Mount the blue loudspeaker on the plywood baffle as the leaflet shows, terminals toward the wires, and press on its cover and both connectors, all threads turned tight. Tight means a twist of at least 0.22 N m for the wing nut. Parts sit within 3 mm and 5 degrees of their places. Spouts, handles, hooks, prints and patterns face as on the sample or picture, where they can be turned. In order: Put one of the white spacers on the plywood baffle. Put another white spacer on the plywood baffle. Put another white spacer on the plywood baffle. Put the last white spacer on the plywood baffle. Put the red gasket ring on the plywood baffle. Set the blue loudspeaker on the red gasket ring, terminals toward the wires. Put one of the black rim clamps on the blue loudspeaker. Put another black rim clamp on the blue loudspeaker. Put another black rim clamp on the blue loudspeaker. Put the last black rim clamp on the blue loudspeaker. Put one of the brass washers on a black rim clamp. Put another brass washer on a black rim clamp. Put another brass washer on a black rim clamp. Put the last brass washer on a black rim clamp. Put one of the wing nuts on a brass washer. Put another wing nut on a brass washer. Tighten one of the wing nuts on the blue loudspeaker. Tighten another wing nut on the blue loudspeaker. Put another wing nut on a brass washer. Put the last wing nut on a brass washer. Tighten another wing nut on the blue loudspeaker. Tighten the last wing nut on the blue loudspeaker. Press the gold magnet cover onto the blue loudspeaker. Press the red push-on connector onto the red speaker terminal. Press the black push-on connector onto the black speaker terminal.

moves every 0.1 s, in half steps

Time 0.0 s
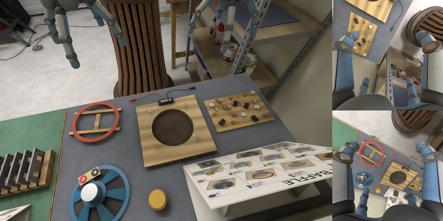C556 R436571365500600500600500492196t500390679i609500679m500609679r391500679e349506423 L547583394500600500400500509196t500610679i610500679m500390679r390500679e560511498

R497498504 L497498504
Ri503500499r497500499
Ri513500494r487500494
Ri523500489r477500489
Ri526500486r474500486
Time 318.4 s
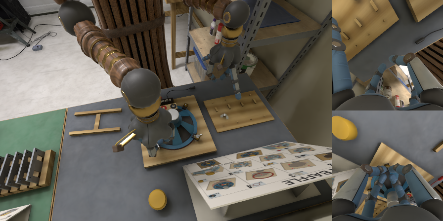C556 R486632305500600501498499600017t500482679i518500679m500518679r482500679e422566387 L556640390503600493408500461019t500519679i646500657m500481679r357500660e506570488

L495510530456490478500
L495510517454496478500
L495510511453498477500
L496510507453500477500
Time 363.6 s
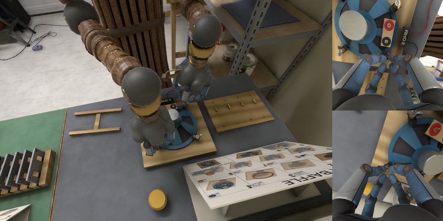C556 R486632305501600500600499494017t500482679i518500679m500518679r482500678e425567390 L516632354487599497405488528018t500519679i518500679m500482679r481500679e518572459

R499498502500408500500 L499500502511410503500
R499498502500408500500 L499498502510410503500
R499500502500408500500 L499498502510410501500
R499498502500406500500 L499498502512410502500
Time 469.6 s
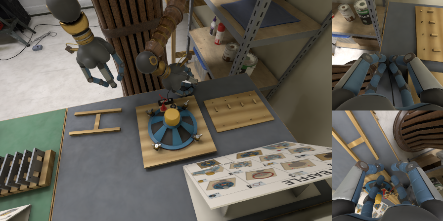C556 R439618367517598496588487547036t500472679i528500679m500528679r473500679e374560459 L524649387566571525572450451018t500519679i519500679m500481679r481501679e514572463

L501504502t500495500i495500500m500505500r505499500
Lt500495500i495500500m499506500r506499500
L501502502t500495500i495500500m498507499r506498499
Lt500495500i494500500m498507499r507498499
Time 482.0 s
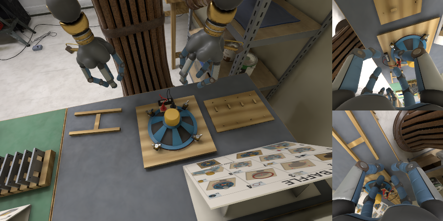C556 R439618367517598496588487547036t500472679i528500679m500528679r473500679e374560459 L523610364479598493567509427061t500540679i539500679m500460679r461500679e518572465

L578484574502498467500
L568488565503500470500
L553492547503500476500
L534496531503500484500
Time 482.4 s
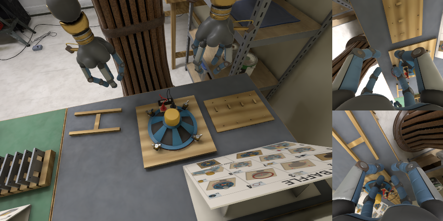C556 R439618367517598496588487547036t500472679i528500679m500528679r473500679e374560459 L537608376499600493569496427061t500540679i540500679m500460679r460500679e516572475

L516498515
L505500506501500496500
L501500502
hold
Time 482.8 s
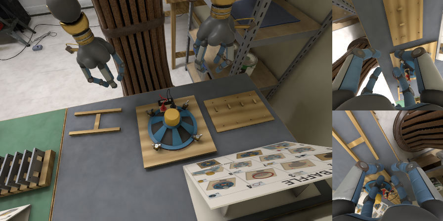C556 R439618367517598496588487547036t500472679i528500679m500528679r473500679e374560459 L538608377501600494568495427061t500540679i540500679m500460679r460500679e515572476

hold
hold
hold
hold
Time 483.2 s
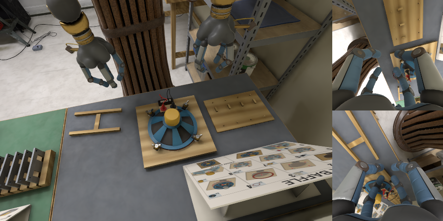C556 R439618367517598496588487547036t500472679i528500679m500528679r473500679e374560459 L538608377501600494568495427061t500540679i540500679m500460679r460500679e515572477

hold
hold
hold
hold
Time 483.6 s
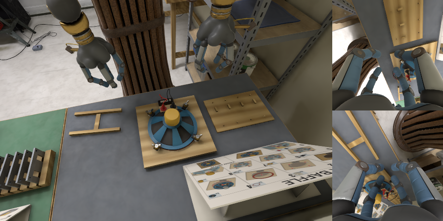C556 R439618367517598496588487547036t500472679i528500679m500528679r473500679e374560459 L538608377501600494568495427061t500540679i540500679m500460679r460500679e515572476

done
